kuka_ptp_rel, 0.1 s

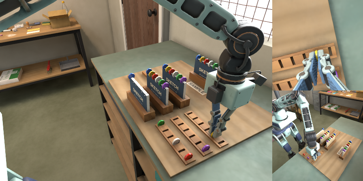R joints -5 66 -44 75 48 58 -35, 600 -197 44, 0 0 -100, -19 -98 0, 4. Torso joints 433. Base. Camera 212 -377 457, 45 70 -56, 81 -58 -7

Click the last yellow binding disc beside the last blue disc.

PTP_REL {A1 -0.31, A2 -1.35, A3 -0.42, A4 0.44, A5 -0.77, A6 0.84, A7 0.25}
GRIP(0.0)
